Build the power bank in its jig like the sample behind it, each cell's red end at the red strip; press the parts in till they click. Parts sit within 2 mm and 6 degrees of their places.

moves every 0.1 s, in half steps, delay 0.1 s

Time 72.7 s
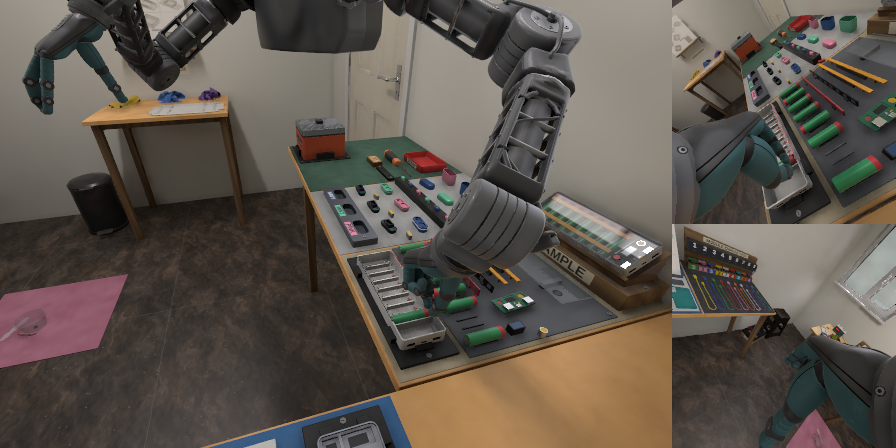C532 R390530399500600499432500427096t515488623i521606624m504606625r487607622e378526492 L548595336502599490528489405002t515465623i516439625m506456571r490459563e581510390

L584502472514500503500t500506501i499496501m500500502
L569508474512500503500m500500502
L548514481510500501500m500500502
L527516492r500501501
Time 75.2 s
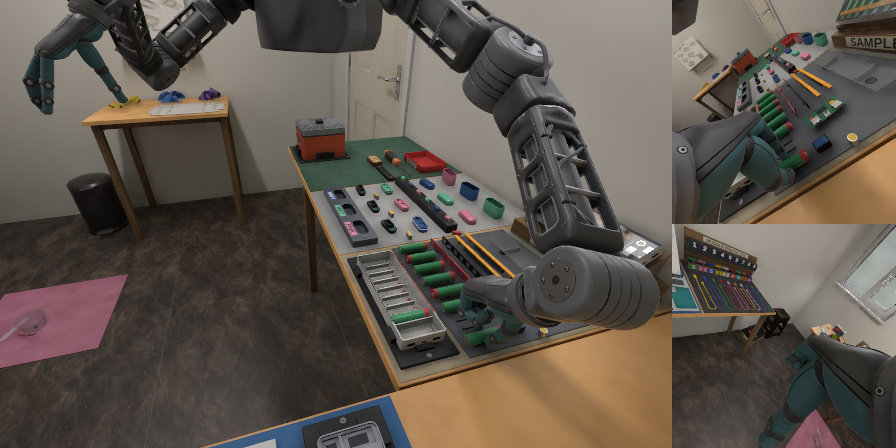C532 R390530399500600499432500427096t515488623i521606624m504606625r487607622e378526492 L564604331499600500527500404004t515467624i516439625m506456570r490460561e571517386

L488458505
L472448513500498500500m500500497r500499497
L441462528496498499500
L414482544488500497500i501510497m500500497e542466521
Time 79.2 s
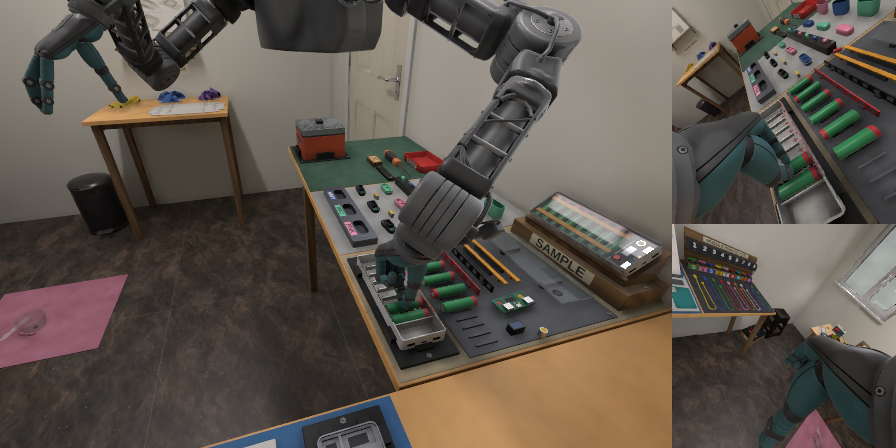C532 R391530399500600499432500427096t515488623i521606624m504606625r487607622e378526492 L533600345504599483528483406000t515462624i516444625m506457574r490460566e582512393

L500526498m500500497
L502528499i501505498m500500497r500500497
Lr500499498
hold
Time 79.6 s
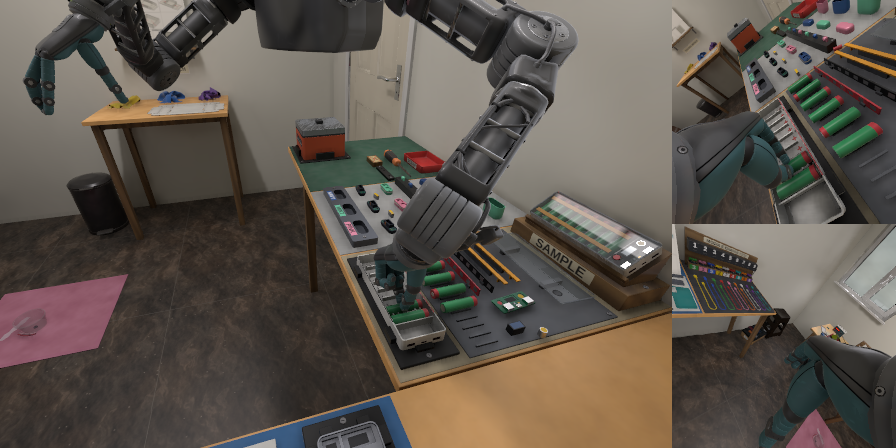C532 R391531399500600499432500427096t515488623i521606624m504606625r487607622e378526492 L533601345504599484528483405000t516461623i517444624m507456570r490459562e582513393

Lt500495499
L502524500r500500501
L502516500m500500501
L504502501t500497499i500504499
L514482503t500499500i500502500m499500500
L530466504t500501500i500499500m500500499r500500499
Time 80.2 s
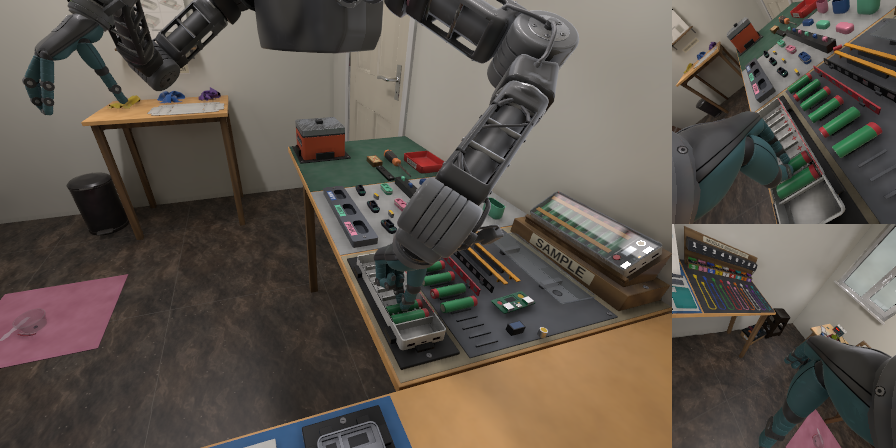C532 R390531399500600499432500427096t515488623i521606624m504606625r487607622e378526492 L534600345504599483528483406000t515460623i516445624m507457571r490459562e583511393

L555466504502500500500t500508501i499493501m501500500r500500499
L575482505508500502500t500509501i499492501m500500502r500501502
L583496507516500504500t500508501i499493501r500501503
L579502506519500505500m499500502r500501503
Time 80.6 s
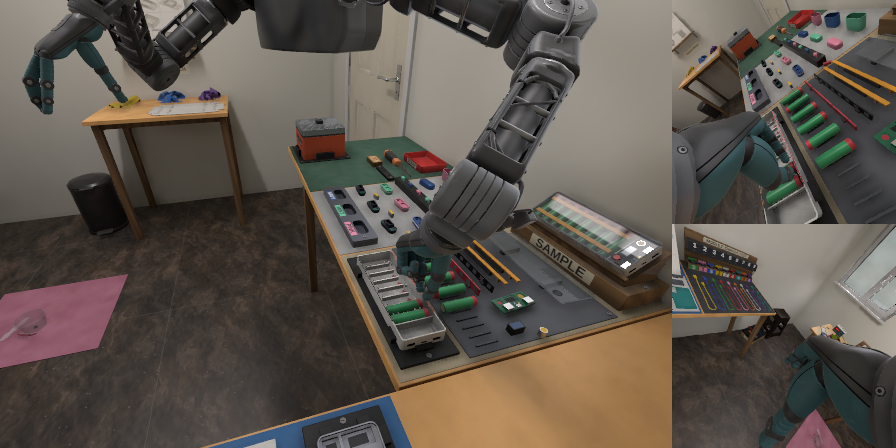C532 R390530399500600499432500427096t515488623i521606624m504606625r487607622e378526492 L546595347503599487528487405005t515467624i516439625m507456571r490460563e589505396

L563508504517500504500t500503500i499497500m500500502r500500502
L545512503514500502500t500502500
L524514504508502500500m500500501
L508512500
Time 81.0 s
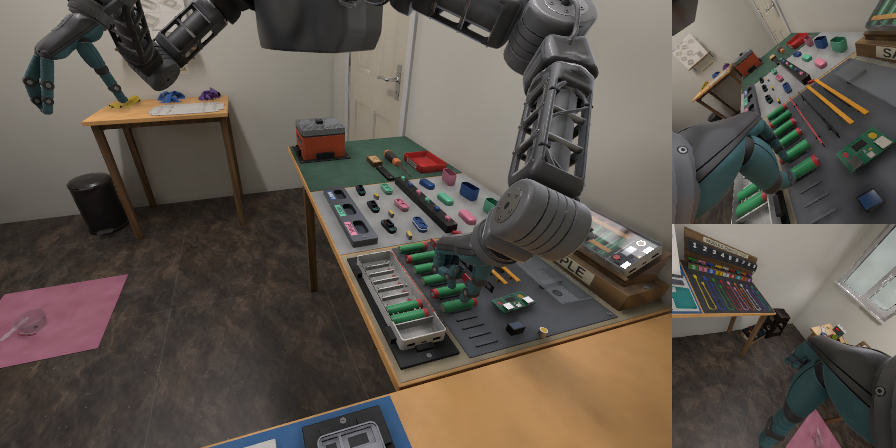C532 R390530399500600499432500427096t515488623i521606624m504606625r487607622e378526492 L558597348500600499528499404010t515471624i515436625m506456574r490460565e588506396

hold
L500502500500500500500
hold
hold
hold
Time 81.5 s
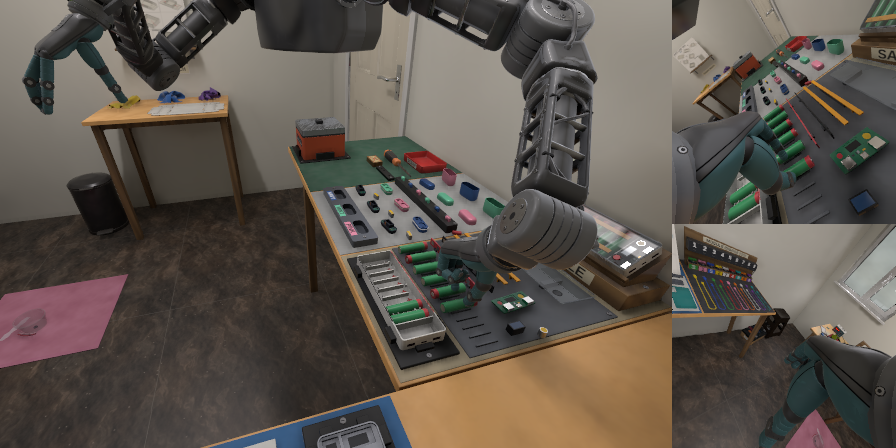C532 R390530399500600499432500427096t515488623i521606624m504606625r487607622e378526492 L559598348500600499528500404010t515471624i515435625m506456574r490460566e588507396

L500510500
L500520500e492510492
L498524500502500500500e489510493
L499520498
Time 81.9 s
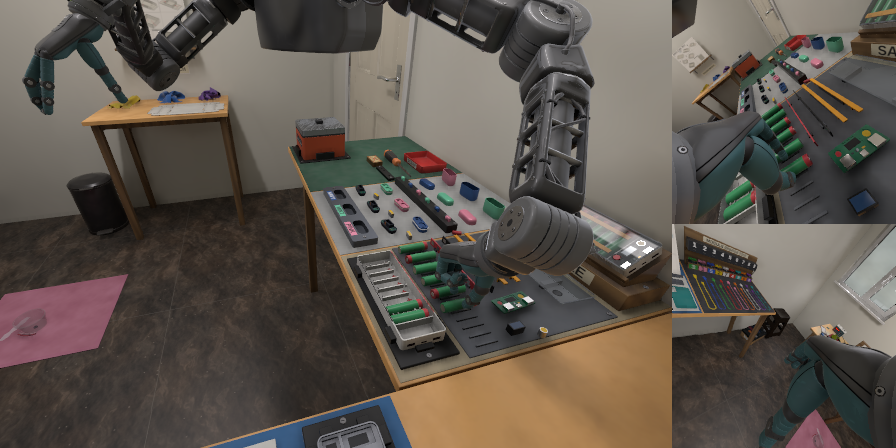C532 R390530399500600500432500427096t515488623i521606624m504606625r487607622e378526492 L559601348499600500528500404010t515471624i515435625m506456574r490460566e586508395

L500514500
R500500500 L500510500t500496500i500504500
L500506500
L500504500t500498500i500502500
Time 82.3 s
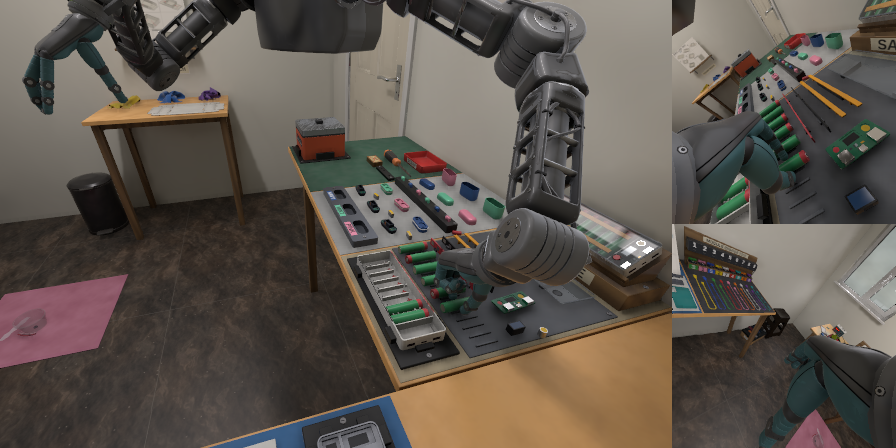C532 R390530399500600499432500427096t515488623i521606624m504606625r487607622e378526492 L559604348499600500528501404007t515469624i515438625m506456574r490460566e585510394

Lt500496499i500504499
Lt500492498i501508497m500500497r500500498
Lt501490497i502511496r500500497
L500500500m500500497
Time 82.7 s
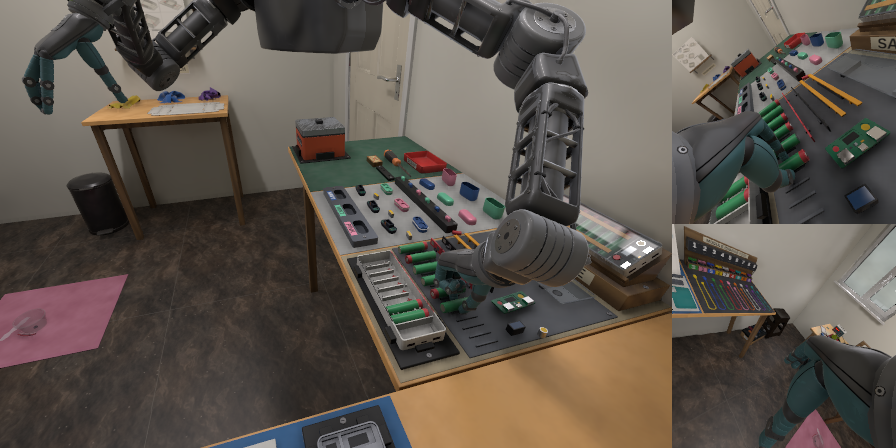C532 R390530399500600499432500427096t515488623i521606624m504606625r487607622e378526492 L559604348499600500528500404005t515468624i516440625m506456572r490460564e585510395

L500498500t501490497i501509497m500500497r500500497
L500490500m500500497r500500497
L498480500m500500497
L492462500m500500497r500500497
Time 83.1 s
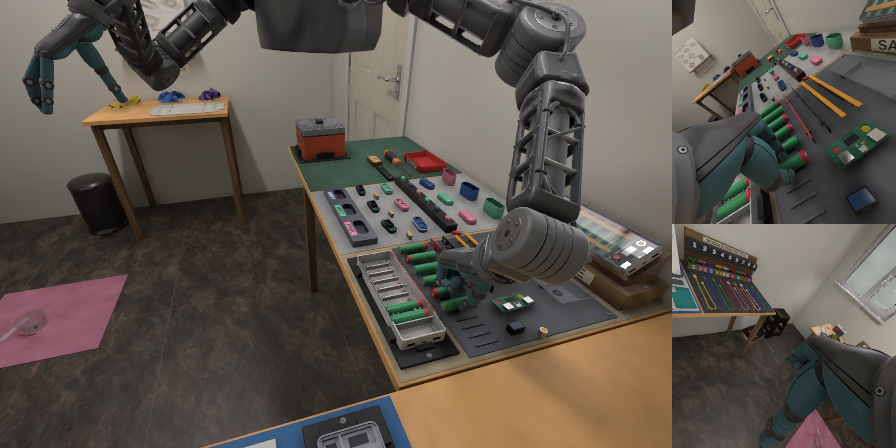C532 R390530399500600499432500427096t515488623i521606624m504606625r487607622e378526492 L559602348499600500528500404004t515467624i516440625m506456568r490460560e586509395

L479450501498500500500
L451458504494500499500m500500497r500499497
L423476509488500497500
L408492512481500495500m500500497
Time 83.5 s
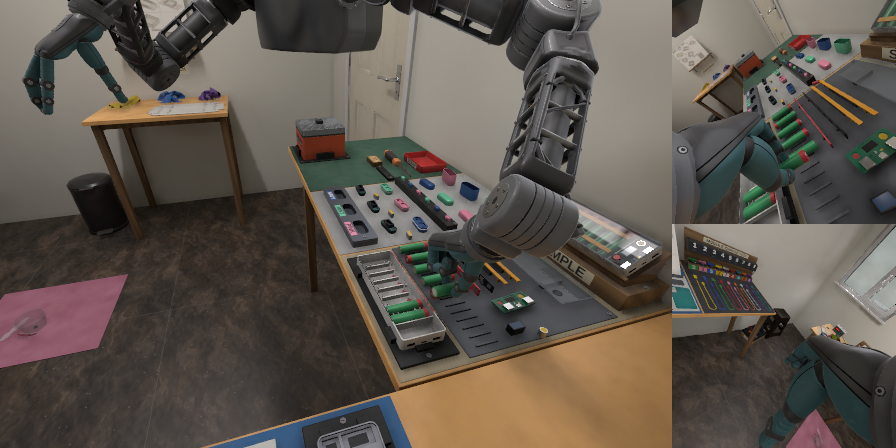C532 R390530399500600499432500427096t515488623i521606624m504606625r487607622e378526492 L549594349501600495528495404004t515467624i516440625m507456565r490459557e588504395

L412500513475500494500m500499498r499499499
L429508511475498494500
L448514509480498497500e497500495
L472516505488500499500
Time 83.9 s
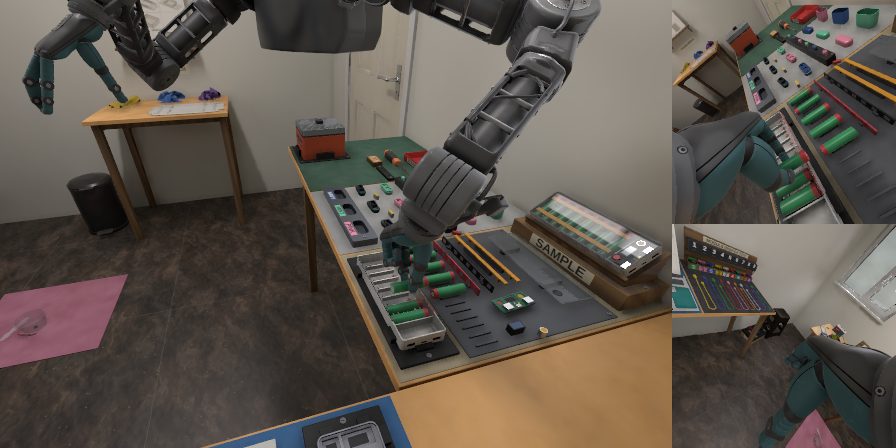C532 R390530399500600500432500427096t515488623i521606624m504606625r487607622e378526492 L534595350506597478528478407005t515467624i516440625m507455563r489458556e588503394

L489512501
L498506500
hold
hold
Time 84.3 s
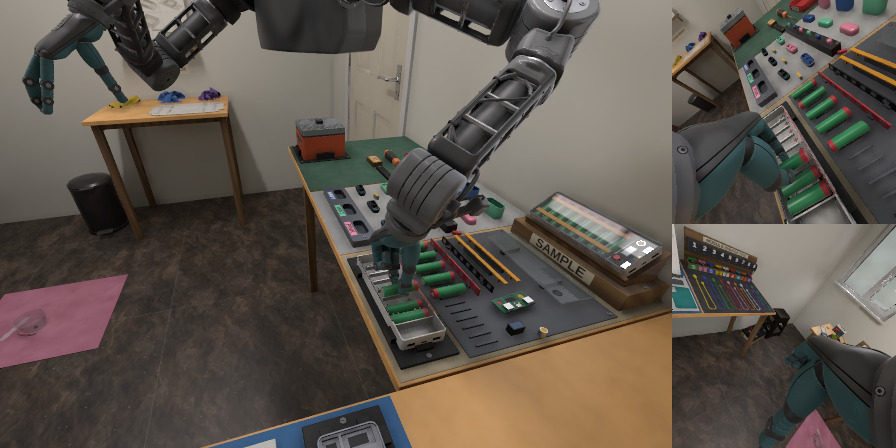C532 R390530399500600499432500427096t515488623i521606624m504606625r487607622e378526492 L532597351506597476527475407005t515467624i516440625m507455563r489458556e588504394

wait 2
L500510500500498500500
L500518500
L498518500
L500512500t501492498i501507498r500499500
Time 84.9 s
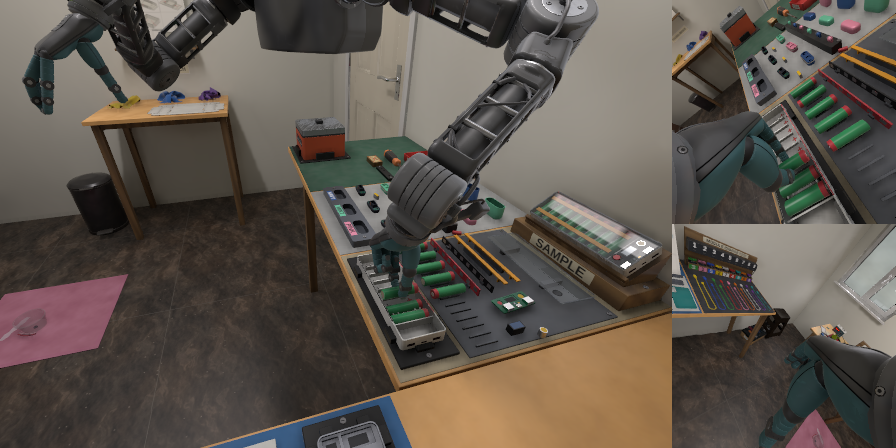C532 R390530399500600499432500427096t515488623i521606624m504606625r487607622e378526492 L532599351506597476528476407005t515467624i516440625m507455563r489458556e587506394

L500506498t500497499i500502499
Lt500501500i500499500r500501500
Lt500502500i500499500r500501500
L500496500
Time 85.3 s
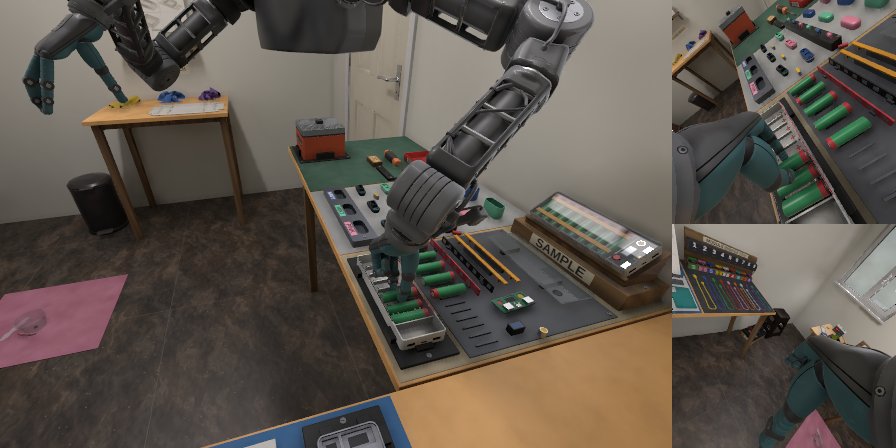C532 R390530399500600499432500427096t515488623i521606624m504606625r487607622e378526492 L532600350506597476528476407006t515468624i515438625m507455563r489458556e587507394

hold
hold
hold
L500494500504500501500t500497501i500503501m500501511r501502510
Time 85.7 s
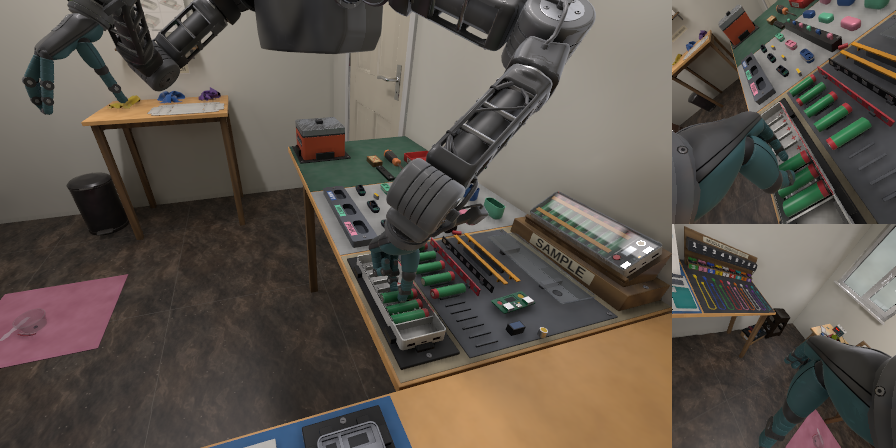C532 R390530399500600499432500427096t515488623i521606624m504606625r487607622e378526492 L532600350506597476528476407008t515469624i515438625m507455563r489458556e587506394

L500486500510502502500
L500486498510502502500t500496500i500505500
L500492500508502502500t500499499i500503499
Lt501490497i502511496m499500500r500499499
